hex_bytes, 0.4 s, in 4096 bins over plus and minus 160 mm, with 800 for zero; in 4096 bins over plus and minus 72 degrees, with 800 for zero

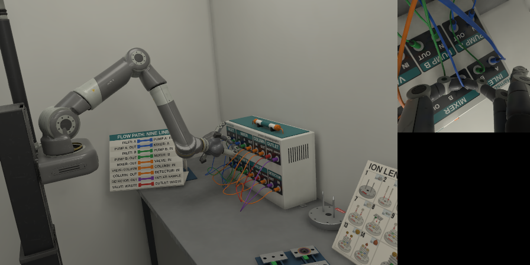R 109 483 1618, 75 24 62, -42 -55 72, 0, tips 0 -14 157, 30 113 167, 0 9 160, -30 113 166. Base. Camera 689, -3 25 97, 99 11 0

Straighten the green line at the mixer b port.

7E47F5851800800800FFF80080F7FB8008008008007D87EC8007F880F7FC800800
